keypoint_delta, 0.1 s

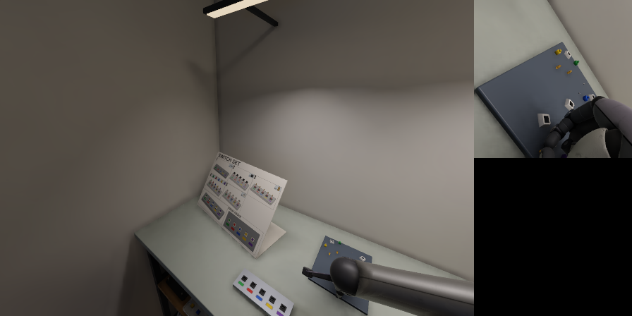R 300 549 330, 6 100 -5, 61 0 79, 0, tips 14 30 90, 16 43 92, 5 37 62, -8 34 55. Base. Camera 562, 0 36 93, 100 0 0

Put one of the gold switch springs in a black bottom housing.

R500497500497500496503500503t500501500i500500500m500500499r500500499 B500500500
